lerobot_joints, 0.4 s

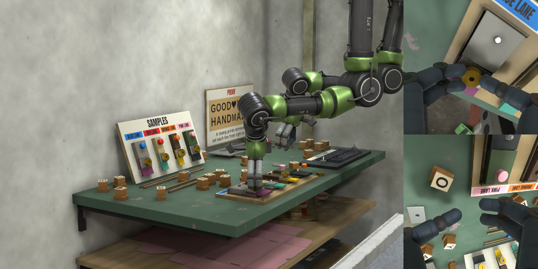R joints -54 4 93 -25 -108 -44, 362 108 79, 15 29 -95, -14 95 26, 22, tips 0 -20 129, 12 19 131, -12 19 131. L joints 58 -8 97 32 -109 62, 277 446 32, -3 5 -100, 41 -91 -6, 16, tips 0 19 127, 12 -14 131, -12 -13 130. Torso joints 816. Base. Camera -493 1823 435, 56 -81 -16, -82 -57 -1
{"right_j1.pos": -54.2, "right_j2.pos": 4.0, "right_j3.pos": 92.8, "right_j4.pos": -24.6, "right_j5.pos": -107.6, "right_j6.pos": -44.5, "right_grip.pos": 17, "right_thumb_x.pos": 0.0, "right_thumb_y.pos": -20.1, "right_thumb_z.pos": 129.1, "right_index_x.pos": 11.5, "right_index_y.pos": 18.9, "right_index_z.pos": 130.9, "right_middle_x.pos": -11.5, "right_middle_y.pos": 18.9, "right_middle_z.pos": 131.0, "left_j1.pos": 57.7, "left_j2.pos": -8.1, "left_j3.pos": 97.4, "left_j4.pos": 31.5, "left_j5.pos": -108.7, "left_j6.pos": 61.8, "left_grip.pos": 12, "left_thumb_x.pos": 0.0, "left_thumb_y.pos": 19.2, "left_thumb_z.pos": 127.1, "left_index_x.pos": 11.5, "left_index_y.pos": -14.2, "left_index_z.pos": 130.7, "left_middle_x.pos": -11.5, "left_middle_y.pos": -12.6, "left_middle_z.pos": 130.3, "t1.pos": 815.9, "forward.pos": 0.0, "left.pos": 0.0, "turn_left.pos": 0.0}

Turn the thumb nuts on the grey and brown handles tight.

{"right_j1.pos": -50.6, "right_j2.pos": -8.2, "right_j3.pos": 103.5, "right_j4.pos": -36.6, "right_j5.pos": -88.8, "right_j6.pos": -94.8, "right_grip.pos": 18, "right_thumb_x.pos": 0.0, "right_thumb_y.pos": -20.3, "right_thumb_z.pos": 129.2, "right_index_x.pos": 11.5, "right_index_y.pos": 19.0, "right_index_z.pos": 131.0, "right_middle_x.pos": -11.5, "right_middle_y.pos": 19.0, "right_middle_z.pos": 131.1, "left_j1.pos": 57.5, "left_j2.pos": -7.8, "left_j3.pos": 96.8, "left_j4.pos": 31.7, "left_j5.pos": -108.8, "left_j6.pos": 61.4, "left_grip.pos": 0, "left_thumb_x.pos": 0.0, "left_thumb_y.pos": 6.3, "left_thumb_z.pos": 121.1, "left_index_x.pos": 11.5, "left_index_y.pos": 1.8, "left_index_z.pos": 121.7, "left_middle_x.pos": -11.5, "left_middle_y.pos": -1.0, "left_middle_z.pos": 123.8, "t1.pos": 815.7, "forward.pos": 0.1, "left.pos": -0.2, "turn_left.pos": 0.0}
